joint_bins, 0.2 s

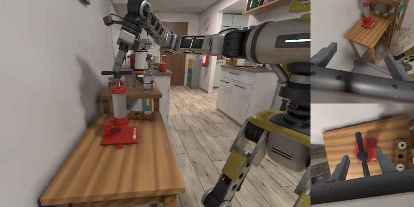R joints 92 70 -71 105 -104 96 52, 478 -377 1051, 38 -14 -91, -34 -94 0, 60. L joints 19 56 21 124 -62 86 -51, 349 227 1117, 28 -85 -45, -91 -10 -40, 110. Torso joints 378. Base. Camera 609 168 1100, -44 -83 -33, -88 47 0

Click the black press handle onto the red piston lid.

141 131 138 140 141 150 136 224 128 128 128 128 128 128 128 255 128 128 128 128
